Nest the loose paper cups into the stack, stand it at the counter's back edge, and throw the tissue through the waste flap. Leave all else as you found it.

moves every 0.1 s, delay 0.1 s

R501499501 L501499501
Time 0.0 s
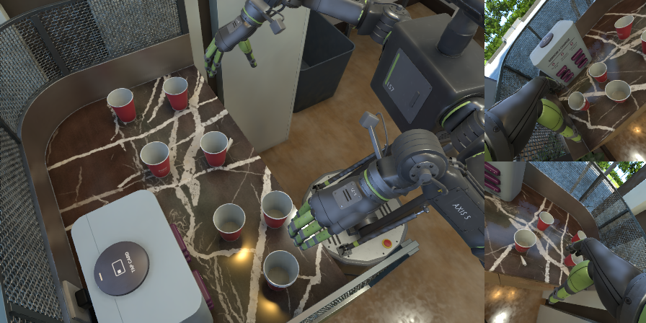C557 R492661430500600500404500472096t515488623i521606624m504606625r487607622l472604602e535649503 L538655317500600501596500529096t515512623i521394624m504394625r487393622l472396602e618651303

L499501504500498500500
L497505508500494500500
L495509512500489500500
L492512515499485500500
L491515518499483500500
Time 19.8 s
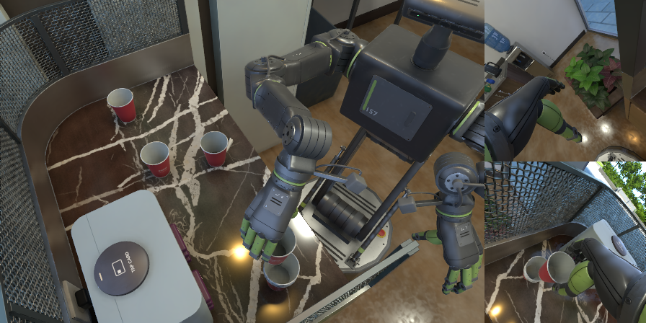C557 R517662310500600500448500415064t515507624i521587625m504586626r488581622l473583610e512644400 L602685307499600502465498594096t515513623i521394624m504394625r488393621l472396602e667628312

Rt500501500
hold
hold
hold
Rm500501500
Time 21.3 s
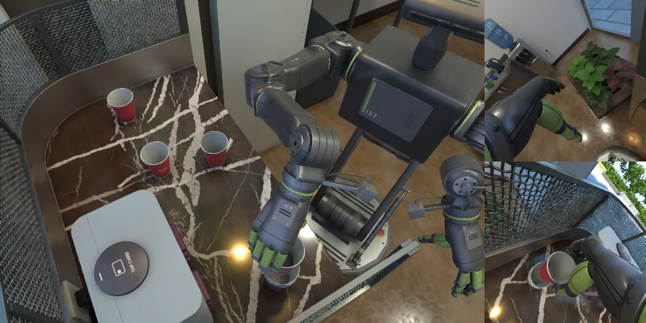C557 R519662306500600500451500413065t515506624i521587625m504586626r488581622l473583610e512644396 L604685306499600502463498593096t515513623i521394624m504394625r488393621l472396602e669628313

hold
hold
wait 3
Rt501503501i499498500
hold
Rt501504500m500499500
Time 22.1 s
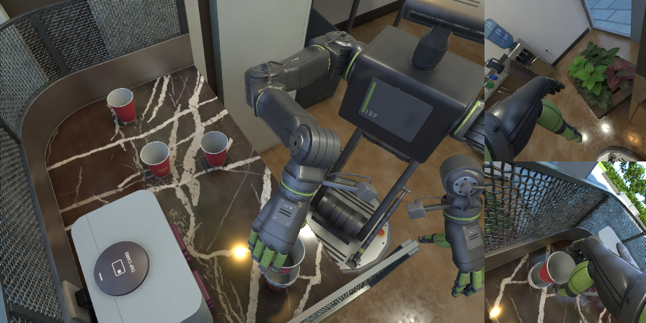C557 R519662306500600500451500413066t516506625i521587625m504586626r488581622l473583610e512644396 L604685306499600502463498593096t515513623i521394624m504394625r488393621l472396602e669628313

Rt500508500i500496500m500498500
Rt500509499i500494500
Rt500508500
Rt500505500i500496500
Rt500503500
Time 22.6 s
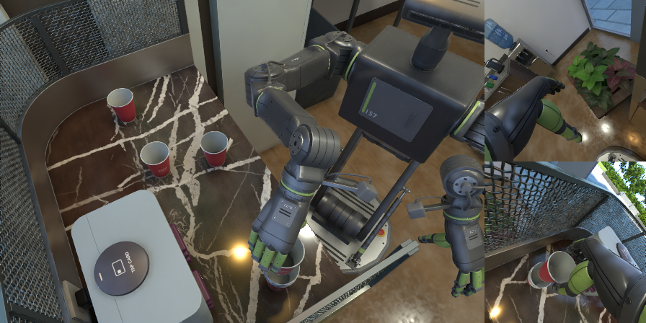C557 R519662306500600500451500413063t515508624i521587625m504585626r488581622l473583610e512644396 L604685306499600502463498593096t515513623i521394624m504394625r488393621l472396602e669628313

Rt500502500i500497500m500500499
hold
Rt500502500i500498500
Rt500501500
hold
hold
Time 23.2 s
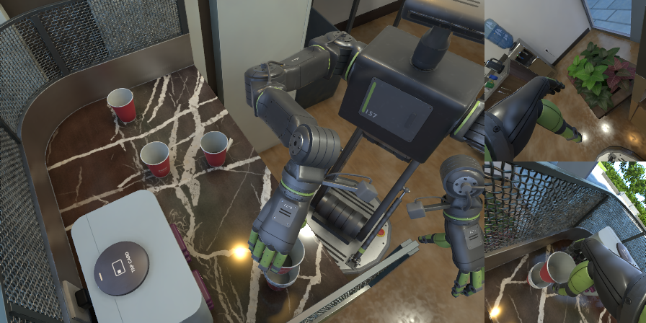C557 R519662306500600500451500413064t515507624i521587625m504586625r488581622l473583610e512644396 L604685306499600502463498593096t515513623i521394624m504394625r488393621l472396602e669628313

hold
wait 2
Rt499501500
Ri500499500
hold
Rt500502500
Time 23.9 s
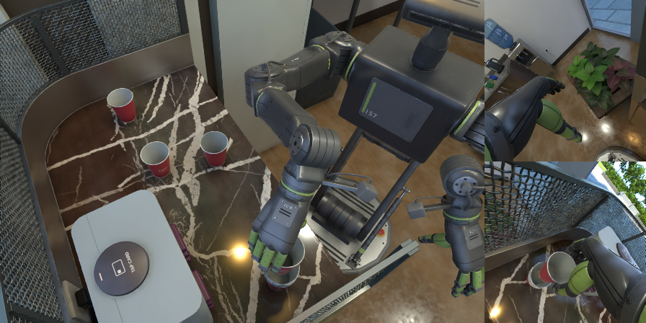C557 R519662306500600500451500413065t515506624i521587625m504586625r488581622l473583610e512644396 L604685306499600502463498593096t515513623i521394624m504394625r488393621l472396602e669628313

hold
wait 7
R503507502500499500500
R506516502
R505524502500499500500
R502528502
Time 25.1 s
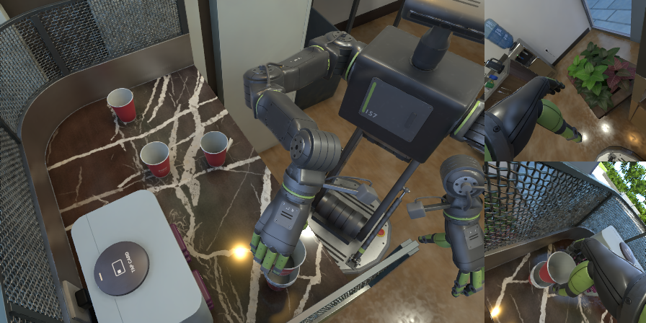C557 R520666306500600500451500413065t515506624i521587625m504586625r488581622l473583610e511646396 L604685306499600502463498593096t515513623i521394624m504394625r488393621l472396602e669628313

R500531502
R500531501
R500526501
R500519502
R500509502
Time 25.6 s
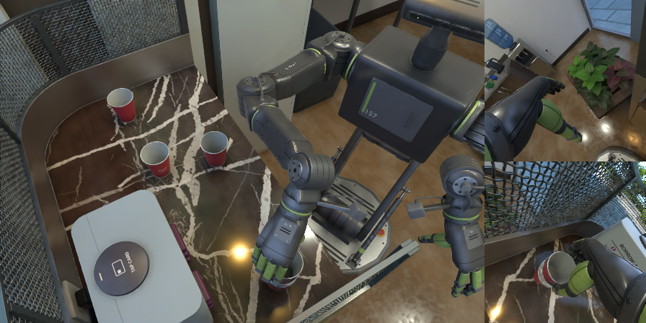C557 R521682306500600500452500412065t514506624i521587625m504586625r488581622l473583610e507655398 L604685306499600502463498593096t515513623i521394624m504394625r488393621l472396602e669628313

hold
R500499502
hold
Rt501501500
R500500502t500501500i500499500
R500499502t500499500i500501500m500501500r500501500l500501500
R499487503t500497500i500504500m500504500r500504500
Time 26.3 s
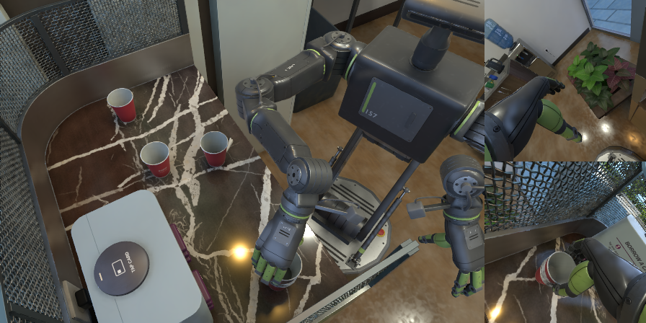C557 R521685306500600500452500412066t515506624i521588625m504586625r488581622l473583610e507656398 L604685306499600502463498593096t515513623i521394624m504394625r488393621l472396602e669628313

R497476507t500495500i500506500m500506500r500506500l500506500
R491478523t500484500i500515500m500516501r500522500l500515496
R482487540500501501500t500484499m500517501l500515495
R476496549m500513500l500511495e472506538
R475501550i500503499r500507499l499508496e473511542
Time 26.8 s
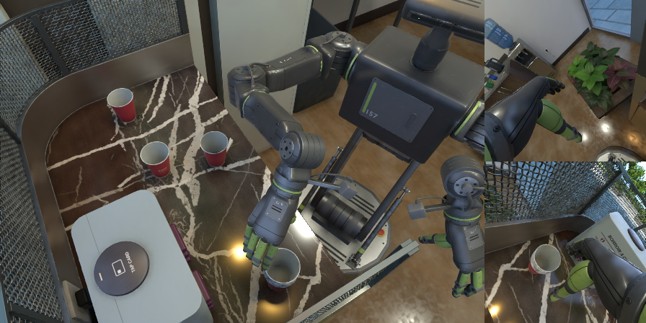C557 R514677321499600500451499413096t515489623i521603625m504605626r488603622l473599605e498654410 L604685306499600502463498593096t515513623i521394624m504394625r488393621l472396602e669628313

R476503550
R477503550
R478503549501501500500l500502499
R478503549
R477502550
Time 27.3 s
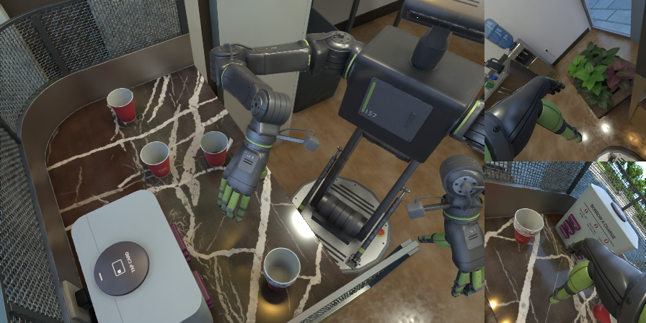C557 R502679345499600500450500413096t515488623i521605624m504606625r488607621l472604602e489658431 L604685306499600502463498593096t515513623i521394624m504394625r488393621l472396602e669628313

R476502550500501499500
R477503549
R478503549
R478503549
R478503549501501500500
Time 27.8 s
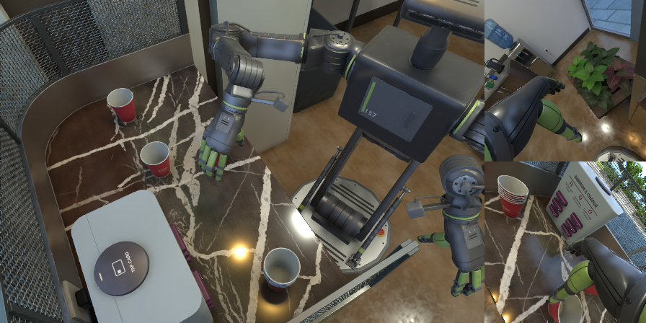C557 R489681372500600499449500414096t515487623i521605624m504606625r488607621l472604602e486662460 L604685306499600502463498593096t515513623i521394624m504394625r488393621l472396602e669628313

R477504549
R479507545
R486514531
R494520515
R499514505
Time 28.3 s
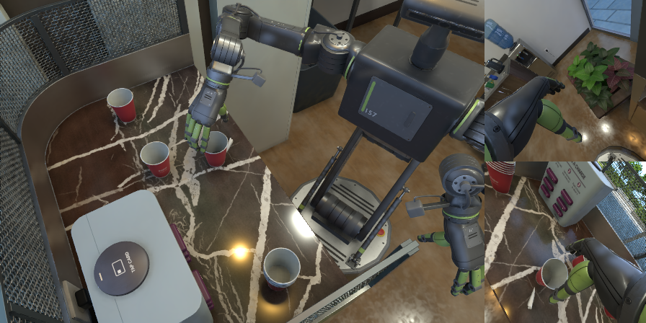C557 R479688394500600500449500414096t515487623i521605624m504606625r488607621l472604602e494665487 L604685306499600502463498593096t515513623i521394624m504394625r488393621l472396602e669628313

hold
hold
hold
hold
hold
R502499499
